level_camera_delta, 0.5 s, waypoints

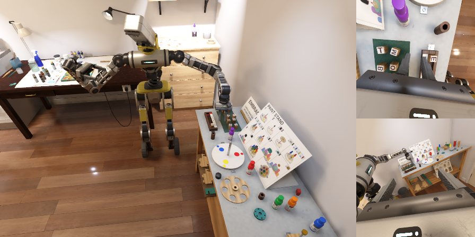R -508 569 1108, 96 19 -22, -23 3 -97, 110. L 289 890 1029, -2 96 -27, -100 0 6, 28. Base. Camera 983, -1 65 76, 100 2 0

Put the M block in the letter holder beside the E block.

R500500500 L561518502472516503500 B500500500
